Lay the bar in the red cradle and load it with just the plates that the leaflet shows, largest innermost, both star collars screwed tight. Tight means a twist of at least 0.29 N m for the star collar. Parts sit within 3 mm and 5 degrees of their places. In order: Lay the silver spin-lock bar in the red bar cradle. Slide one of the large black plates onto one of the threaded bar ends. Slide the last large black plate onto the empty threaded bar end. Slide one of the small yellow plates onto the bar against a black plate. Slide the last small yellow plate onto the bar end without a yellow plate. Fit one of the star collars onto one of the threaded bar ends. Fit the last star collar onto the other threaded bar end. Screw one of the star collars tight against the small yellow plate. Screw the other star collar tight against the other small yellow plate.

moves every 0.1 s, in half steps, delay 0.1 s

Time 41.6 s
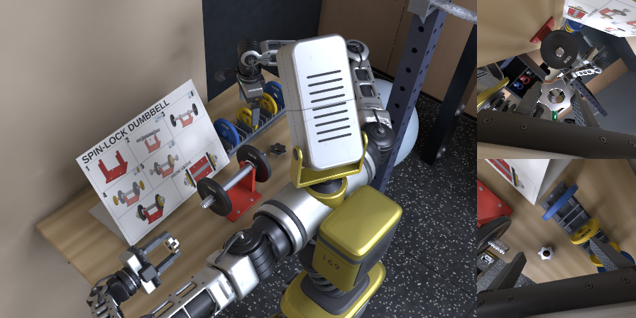C548 R509770541501600500465500594110e581721541 L460777426567500574459417538051e452733337

R494560567502442500500
R495566549500454500500
R497576528500474502500
R499580510
R500566502
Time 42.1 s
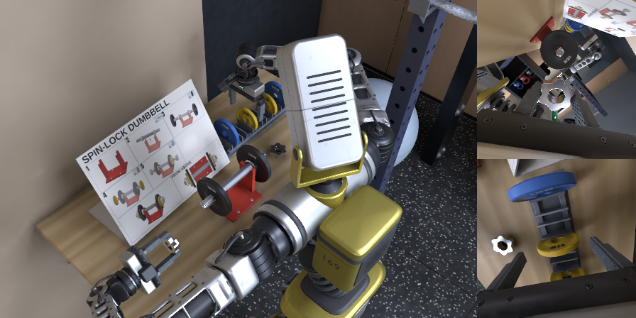C548 R508787556501600500427501568110e578728541 L460777426567500574459417538051e452733337

R500546500
R500524500
hold
hold
hold
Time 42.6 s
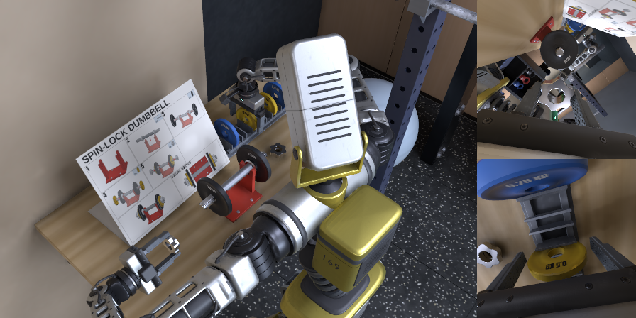C548 R508798556500600500427500568110e578733541 L460777426567500574459417538051e452733337

hold
R498500498500498500500
hold
R498500498
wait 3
R500500500500500500460
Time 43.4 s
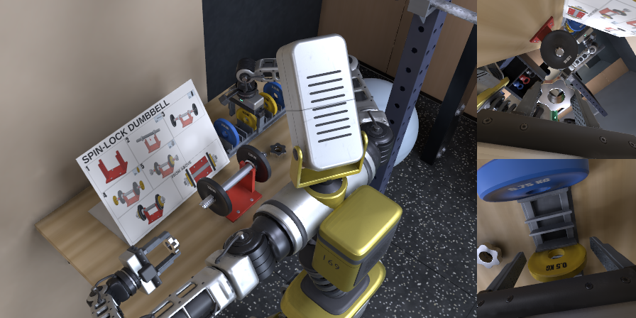C548 R508798556500600500426500567110e578733541 L460777426567500574459417538051e452733337

R500500500500500500460
R500500500500500500460
R500500500500500500490
R500490500500500500490
R500472500500500500490
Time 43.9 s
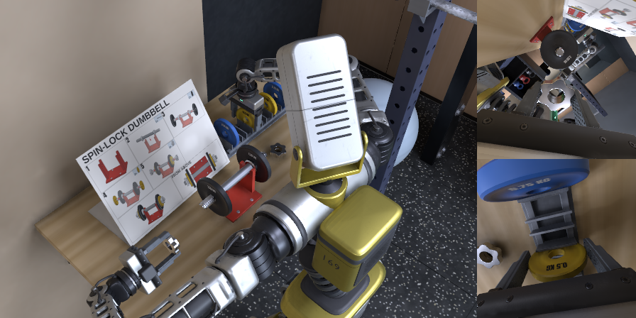C548 R508798556500600500426500567090e578733541 L460777426567500574459417538051e452733337

R498442496
R497414490
R493404471
R488412441
R483426421
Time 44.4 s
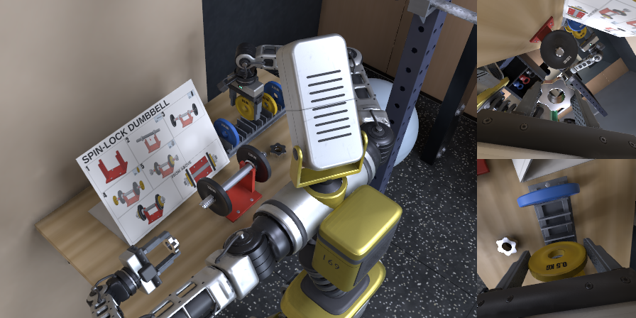C548 R507780552500600500426500567090e578727541 L460777426567500574459417538051e452733337

R480432416e479462494
R478436414
R473440410
R463450409
R455458410
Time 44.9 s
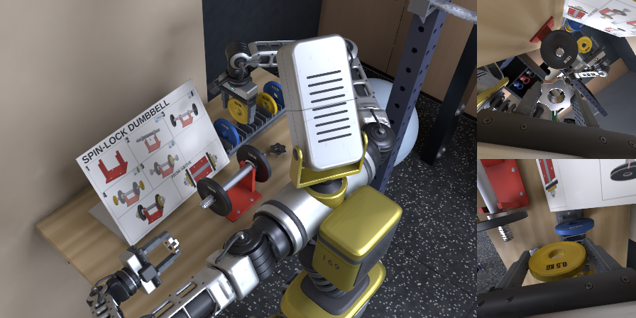C548 R501763528500600500426500567090e573718539 L460777426567500574459417538051e453733337

R447468411
R440478413
R434486416
R428492418
R426496419
